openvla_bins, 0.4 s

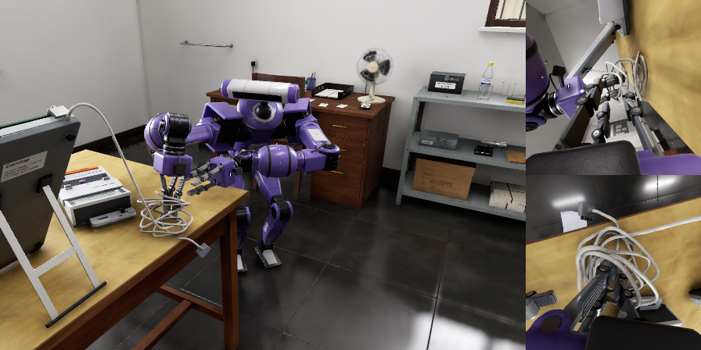R -284 98 1146, -14 97 18, -80 0 -60, 6. L -228 35 1234, -62 34 -70, 5 91 40, 30. Camera 1376, 1 -92 -40

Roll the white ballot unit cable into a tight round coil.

129 138 134 127 133 129 16 128 128 128 128 128 128 59
